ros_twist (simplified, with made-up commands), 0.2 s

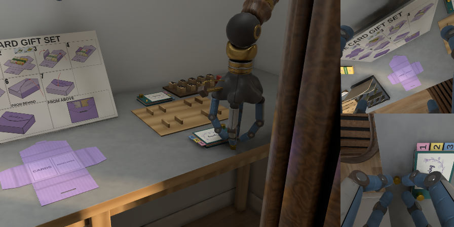R 387 -159 43, 0 0 -100, 69 -73 0, 30, tips 0 -25 179, 25 0 179, 0 25 179, -25 0 179. L 774 240 405, 4 -2 -100, 32 -95 3, 195, tips 0 110 179, 110 0 179, 0 -110 179, -110 0 179. Camera -255 396 470, 80 -44 -40, -48 -87 0

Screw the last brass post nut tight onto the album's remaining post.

right_twist: {linear: {x: -0.002, y: 0.001, z: -0.003}, angular: {x: -0.03, y: -0.02, z: 0.03}}
right_gripper: {position: 0.029}
right_thumb: {thumb_x: 0.000, thumb_y: 0.000, thumb_z: 0.000}
right_index: {index_x: 0.000, index_y: 0.000, index_z: 0.000}
right_middle: {middle_x: 0.000, middle_y: 0.000, middle_z: 0.000}
right_ring: {ring_x: 0.000, ring_y: 0.000, ring_z: 0.000}
left_twist: {linear: {x: -0.002, y: 0.002, z: 0.001}, angular: {x: 0.00, y: 0.00, z: 0.00}}
left_gripper: {position: 0.195}
left_thumb: {thumb_x: 0.000, thumb_y: 0.000, thumb_z: 0.000}
left_index: {index_x: 0.000, index_y: 0.000, index_z: 0.000}
left_middle: {middle_x: 0.000, middle_y: 0.000, middle_z: 0.000}
left_ring: {ring_x: 0.000, ring_y: 0.000, ring_z: 0.000}
